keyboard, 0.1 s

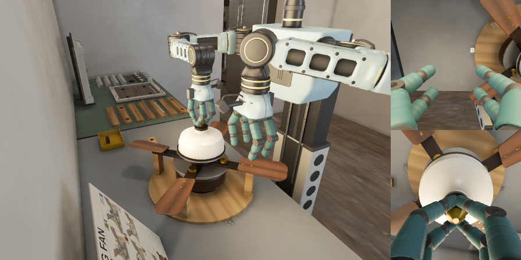R 16 366 787, 0 100 0, 61 0 -79, 0, tips 19 -4 130, 19 6 131, -19 5 131, -19 -5 131. L 123 301 507, 0 100 0, -42 0 91, 54, tips 18 35 131, 19 -36 131, -19 -35 131, -19 35 131. Base. Camera 631, 0 46 89, 100 1 0

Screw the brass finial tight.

R> q1 thumb 0 -11 4 index 0 14 6 middle 0 15 7 ring 0 -15 7
